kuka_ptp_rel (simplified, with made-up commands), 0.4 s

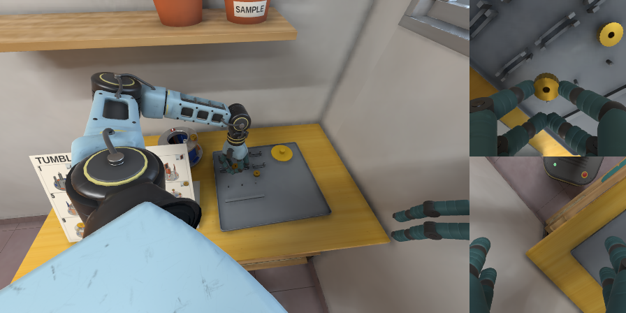R joints -46 147 64 110 -56 80 139, 402 -99 1161, 0 0 -100, -29 96 0, 112, tips 19 -66 131, 19 66 131, -19 66 131, -19 -66 131. L joints 74 81 -98 107 -94 73 -42, 372 381 897, -13 -5 -99, 36 -93 0, 19, tips 19 16 131, 19 -19 131, -19 -7 127, -19 5 127. Torso joints 771. Base. Head 49 50. Camera 104 60 1466, 42 49 -77, 76 -65 0

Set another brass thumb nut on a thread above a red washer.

R: PTP_REL {A1 -0.09, A2 0.00, A3 -0.04, A4 -0.14, A5 -0.03, A6 0.01, A7 -0.14}
L: PTP_REL {A1 1.47, A2 11.61, A3 4.53, A4 -5.58, A5 5.67, A6 4.68, A7 0.46}
L: GRIP(4.3)
